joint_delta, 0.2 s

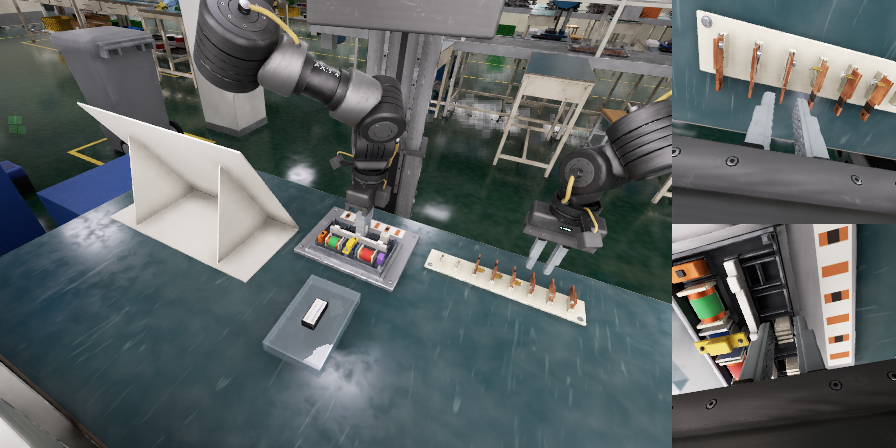R joints 65 -9 -123 100 -66 -29 121, 272 4 41, 0 0 -100, -98 20 0, 21. L joints 67 55 -122 119 -48 -34 -47, 295 357 59, 0 0 -100, -20 -98 0, 20. Torso joints 921. Base. Camera 837 92 502, -75 -20 -62, -29 96 3

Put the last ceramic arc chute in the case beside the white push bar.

R504500501508497501508507 B500500500
